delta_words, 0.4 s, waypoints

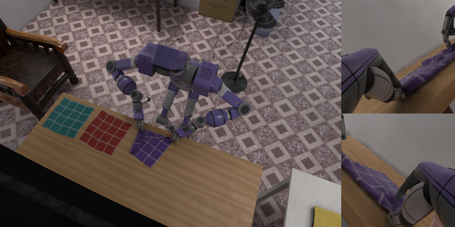R -174 1357 706, 7 82 -57, 10 -57 -81, 16, tips 15 25 125, 15 69 125, 6 43 74, -10 40 66. L 26 1365 621, -62 70 -35, 57 71 42, 0, tips 14 -40 126, 17 -50 125, 7 -45 63, -10 -44 56. Base. Camera 2184, 1 86 52, 100 -1 0

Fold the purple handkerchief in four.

R down 3 tipaway 0 open 3t499496501i499501500m500500500r500501500 L down 3 tipaway 0 open 1t502483494i503514495m500501501r500501500 B500500500
